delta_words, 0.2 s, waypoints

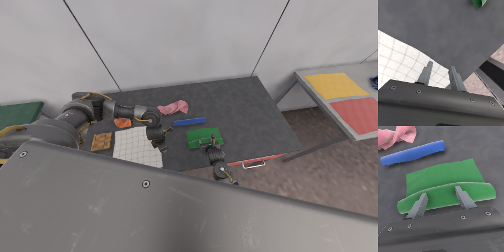R 113 780 331, -10 71 70, 99 0 15, 68. L -160 741 274, 0 100 0, 50 0 -86, 40. Base. Head 12 60. Camera 1622, 0 87 50, 100 0 0

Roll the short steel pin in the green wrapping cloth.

R left 2 up 2 away 12 tipaway 0 L right 0 B500500500
